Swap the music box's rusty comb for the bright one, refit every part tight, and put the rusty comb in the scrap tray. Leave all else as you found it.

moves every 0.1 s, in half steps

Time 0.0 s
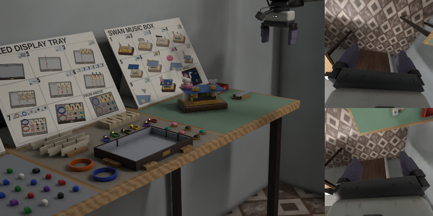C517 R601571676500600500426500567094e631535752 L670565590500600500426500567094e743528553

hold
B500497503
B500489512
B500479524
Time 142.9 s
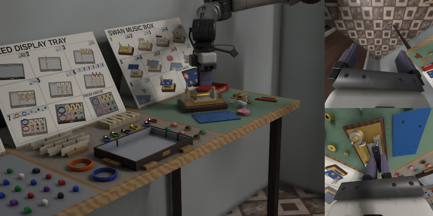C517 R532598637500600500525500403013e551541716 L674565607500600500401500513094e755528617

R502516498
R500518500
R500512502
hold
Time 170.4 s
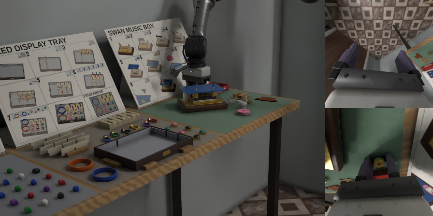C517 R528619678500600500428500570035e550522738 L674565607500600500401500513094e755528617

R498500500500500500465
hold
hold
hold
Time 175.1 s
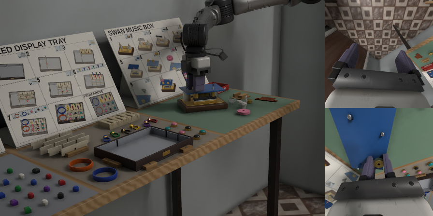C517 R525602635500600500541500409023e552544711 L674565607500600500401500513094e755528617

R500504500500618500500
R500504500500618500500
R500504500500616500500
R500504500500616500500e500498498
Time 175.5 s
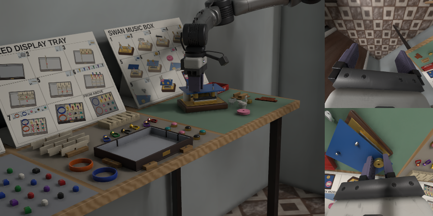C517 R525602635500600500457500410023e552545711 L674565607500600500401500513094e755528617

R500504500500618500500
R500504500500616500500
R500504500500616500500
R500504500500616500500
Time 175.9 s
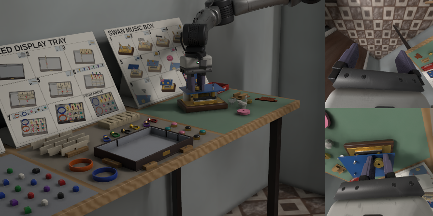C517 R525602635500600500403500476023e553545711 L674565607500600500401500513094e755528617

R500504500500618500500
R500504500500618500500
R500504500500616500500
R500504500500616500500e500498498
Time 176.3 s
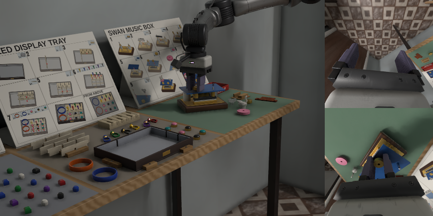C517 R525602635500600500414500551023e553546711 L674565607500600500401500513094e755528617

R500504500500616500500
R500504500500618500500
R500504500500618500500
R500504500500616500500
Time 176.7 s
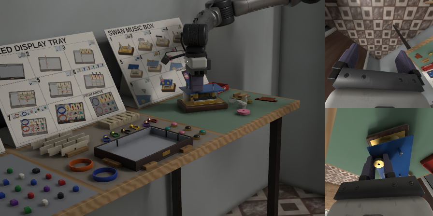C517 R525602635500600500495500600023e553546711 L674565607500600500401500513094e755528617

R500504500500616500500
R500504500500618500500
R500504500500618500500e500500498
R500504500500616500500
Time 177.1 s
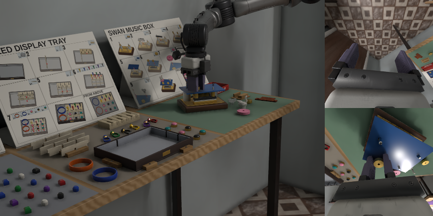C517 R525602635500600500574500567023e553547711 L674565607500600500401500513094e755528617

R500504500500608500512
R500504500500568500500
R500504500500524500500
hold
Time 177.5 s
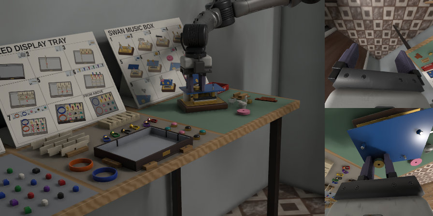C517 R525602635500600500597500522028e553547711 L674565607500600500401500513094e755528617

hold
hold
R500500500500492500500
R500500500500452500500
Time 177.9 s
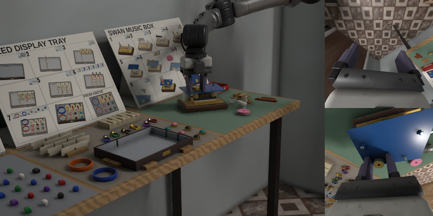C517 R525602635500600500597500524035e553547711 L674565607500600500401500513094e755528617

R500498500500410500500
R500498500500390500500
R500500500500386500500
R500500500500384500500
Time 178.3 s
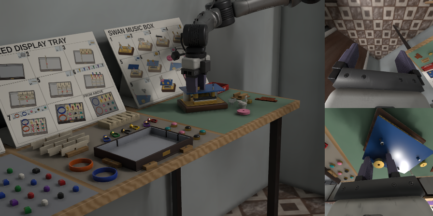C517 R525602635500600500554500584035e553547711 L674565607500600500401500513094e755528617

R500498500500384500500e498492498
R500498500500386500500
R498498500500386500500
R500500500500386500500
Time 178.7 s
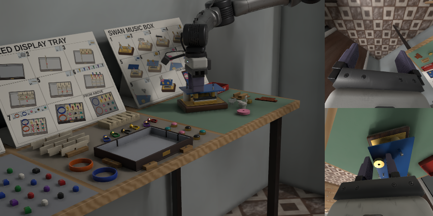C517 R525602635500600500469500595035e553546711 L674565607500600500401500513094e755528617

R500500500500386500500
R500500500500386500500
R500500500500384500500
R500500500500386500500
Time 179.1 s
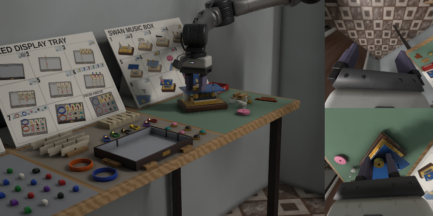C517 R525602635500600500407500537035e553546711 L674565607500600500401500513094e755528617

R500500500500386500500e498490498
R500498500500384500500
R498498500500386502500
R500500500500386500500
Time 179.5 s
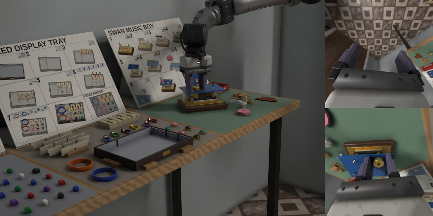C517 R524601635500600500412500453035e552544711 L674565607500600500401500513094e755528617

R502500500500386500500
R500500500500386500500
R500500500500386500500
R500500500500386500500
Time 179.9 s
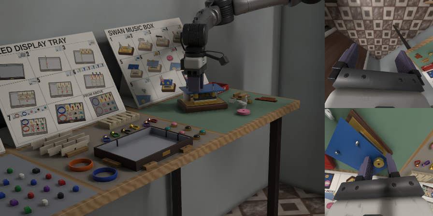C517 R525602635500600500479500402035e552544711 L674565607500600500401500513094e755528617

R500500500500384500500
R500500500500386500500
R500498500500394500465
R500498500500434500500
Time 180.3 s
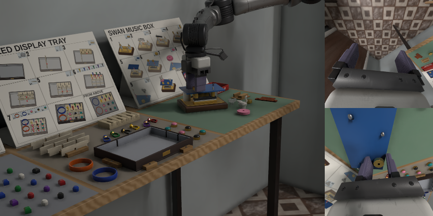C517 R525601635500600500552500414035e552544711 L674565607500600500401500513094e755528617

R500500500500476500500
hold
hold
hold
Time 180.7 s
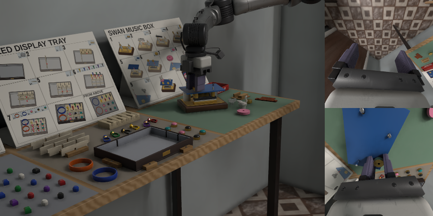C517 R525601635500600500568500426023e552544711 L674565607500600500401500513094e755528617

hold
hold
R500500500500550500500
R500500500500598500500e500496502
R500500500500612500500
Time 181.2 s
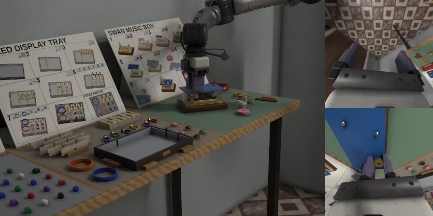C517 R525601635500600500527500404023e552544711 L674565607500600500401500513094e755528617

R500500500500614500500
R500500500500616500500
R500500500500614500500
R500500500500614500500
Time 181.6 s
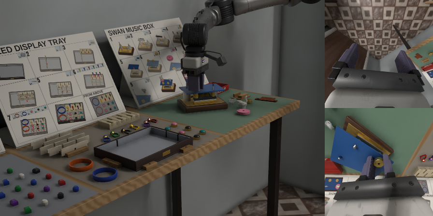C517 R525601635500600500444500417023e553545711 L674565607500600500401500513094e755528617

R500500500500616500500
R500500500500616500500e498494500
R500500500500614500500
R500500500500614500500
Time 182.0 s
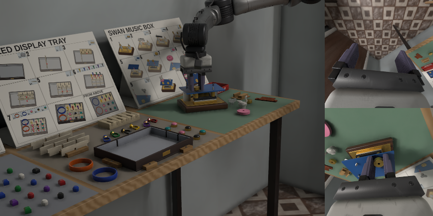C517 R525601635500600500400500491023e552544711 L674565607500600500401500513094e755528617

R500500500500614500500
R500500500500614500500
R500500500500614500500
R500500500500614500500
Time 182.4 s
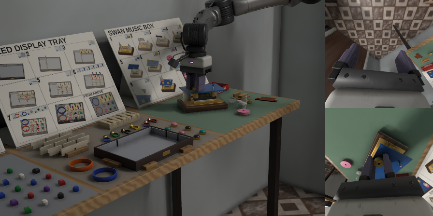C517 R525601635500600500429500570023e553545711 L674565607500600500401500513094e755528617

R500500500500614500500
R500500500500616500500
R500500500500616500500
R500500500500614500500e500498498
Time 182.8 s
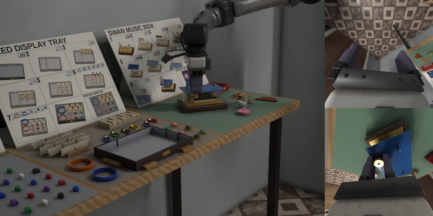C517 R525601635500600500508500600023e553546711 L674565607500600500401500513094e755528617

R500500500500614500500
R500500500500616500500
R500500500500616500500
R500500500500614500500
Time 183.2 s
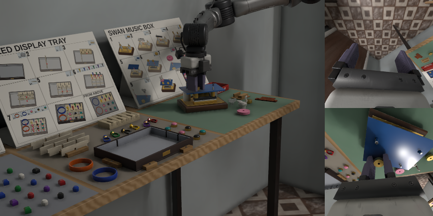C517 R525601635500600500582500558023e553547711 L674565607500600500401500513094e755528617

R500500500500606500512
R500500500500566500500
R500500500500524500500
hold
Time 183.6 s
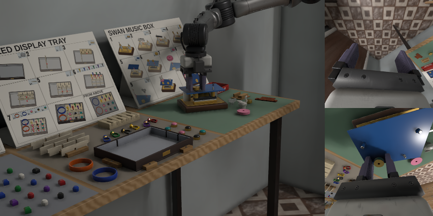C517 R525601635500600500598500520035e553547711 L674565607500600500401500513094e755528617

hold
hold
R500500500500490500500
R500500500500450500500
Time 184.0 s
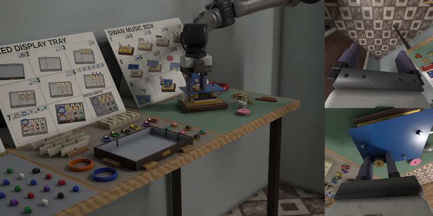C517 R525601635500600500596500529035e553547711 L674565607500600500401500513094e755528617

R500500500500408500500e498492500
R500500500500390500500
R500500500500386500500
R500500500500386500500
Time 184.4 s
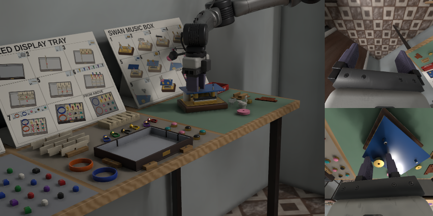C517 R525602635500600500544500590035e553546711 L674565607500600500401500513094e755528617

R500500500500386500500
R500500500500384500500
R500500500500386500500
R500500500500386500500
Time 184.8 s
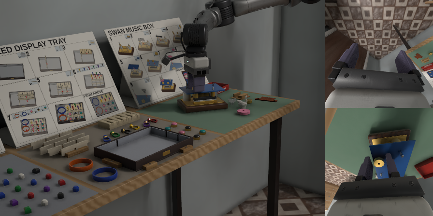C517 R525602635500600500460500591035e553546711 L674565607500600500401500513094e755528617

R500500500500386500500e498492498
R498500500500386500500
R498498500500384500500
R500500500500386500500
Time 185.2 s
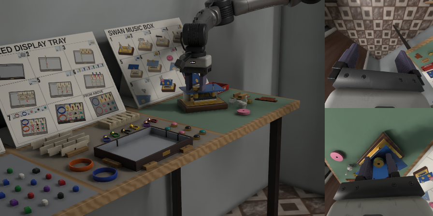C517 R525601635500600500404500528035e552545711 L674565607500600500401500513094e755528617

R502500500500386500500
R500500500500384500500
R500500500500384502500
R500500500500386502500
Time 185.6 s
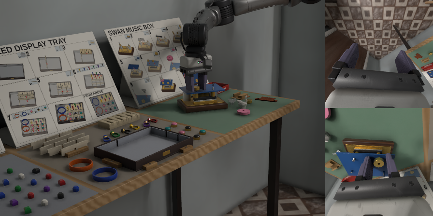C517 R525601635500600500417500444035e552545711 L674565607500600500401500513094e755528617

R500500500500386500500
R500500500500386500500e498490498
R500500500500386500500
R500500500500386500500
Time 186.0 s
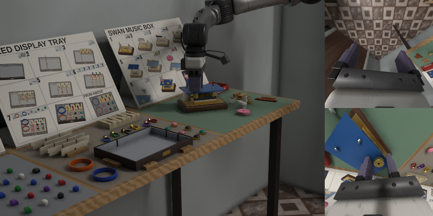C517 R525601635500600500489500401035e552544711 L674565607500600500401500513094e755528617

R500500500500384500500
R500500500500386500500
R500500498500394500465
R500500498500434500500
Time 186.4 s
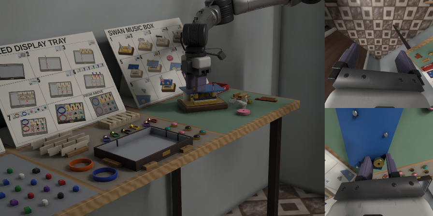C517 R525602635500600500564500423035e552544711 L674565607500600500401500513094e755528617

R500500500500476500500
hold
hold
hold
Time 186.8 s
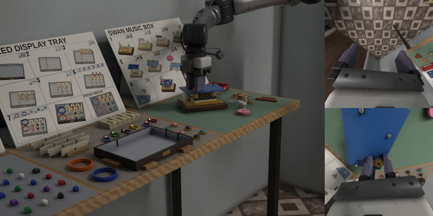C517 R525602635500600500568500426024e552544711 L674565607500600500401500513094e755528617

hold
hold
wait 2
R500500500500550500500
R500500500500598500500
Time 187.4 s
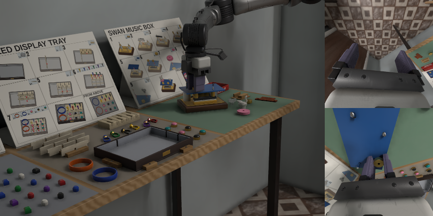C517 R525602635500600500555500417023e552544711 L674565607500600500401500513094e755528617

R500500500500612500500
R500500500500614500500
R500500500500616500500
R500500500500614500500e500498502
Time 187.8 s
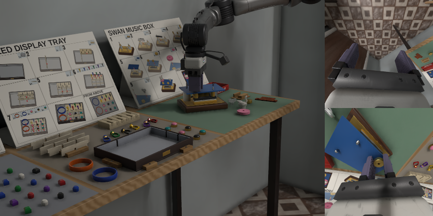C517 R525602635500600500462500407023e552545711 L674565607500600500401500513094e755528617

R500500500500614500500
R500500500500616500500
R500500500500614500500
R500500498500614500500
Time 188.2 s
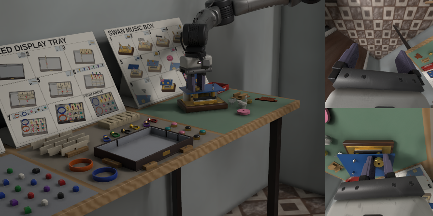C517 R525602635500600500405500469023e553545711 L674565607500600500401500513094e755528617

R500500498500614500500e500498498
R500500498500614500500
R500500498500616500500
R500500498500616500500
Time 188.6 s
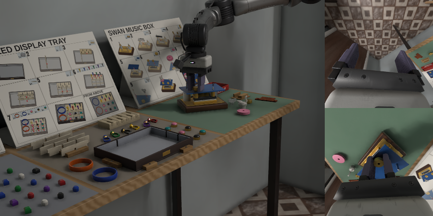C517 R525602635500600500415500553023e553545711 L674565607500600500401500513094e755528617

R500500498500614500500
R500500498500614500500
R500500498500616500500
R500500498500614500500e500498500
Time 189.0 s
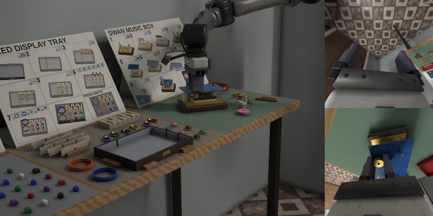C517 R525602635500600500486500599023e553546711 L674565607500600500401500513094e755528617

R500500500500614500500
R500500500500616500500
R500500500500614500500
R500500500500614500500
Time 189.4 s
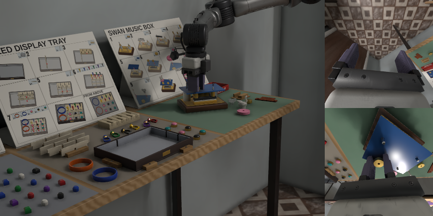C517 R525602635500600500567500574023e553546711 L674565607500600500401500513094e755528617

R500500500500614500500
R500500500500606500512
R500500500500566500500
R500500500500524500500
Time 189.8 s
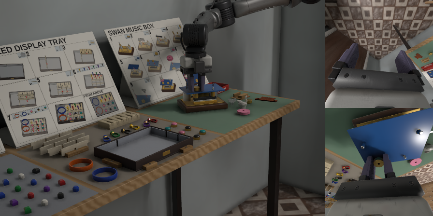C517 R525602635500600500598500521023e553547711 L674565607500600500401500513094e755528617

hold
hold
hold
R500500500500492500500
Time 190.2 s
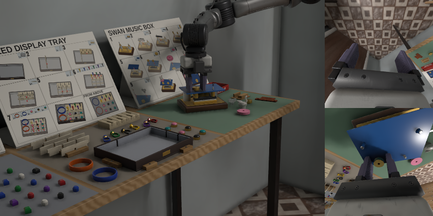C517 R525602635500600500598500522035e553547711 L674565607500600500401500513094e755528617

R500500500500450500500
R500500500500408500500e498490500
R500500500500390500500
R500498500500386500500
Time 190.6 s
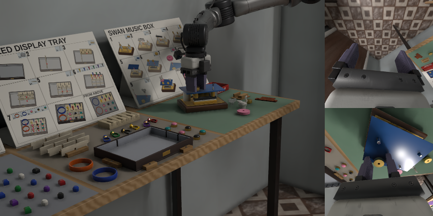C517 R525602635500600500562500578035e553546711 L674565607500600500401500513094e755528617

R500500500500386500500
R500500500500386500500
R500500500500384500500
R500500500500386500500
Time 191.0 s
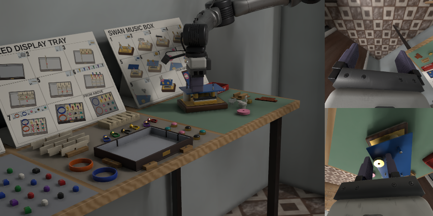C517 R525602635500600500480500598035e553546711 L674565607500600500401500513094e755528617

R498500500500386500500
R498500500500386500500
R500500500500386500500
R500500500500386500500e497490497
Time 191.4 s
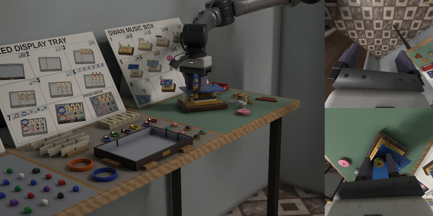C517 R525602635500600500418500557035e553546711 L674565607500600500401500513094e755528617

R500500500500386500500
R500498500500386500500
R502500500500384500500
R500500500500384500500
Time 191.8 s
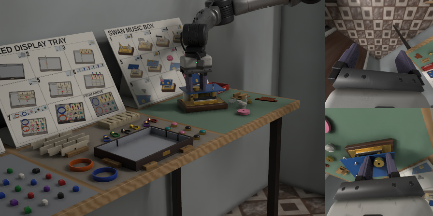C517 R525602635500600500407500463035e552545711 L674565607500600500401500513094e755528617

R500500500500386500500
R500500500500386500500
R500502500500386500500
R500500500500386500500
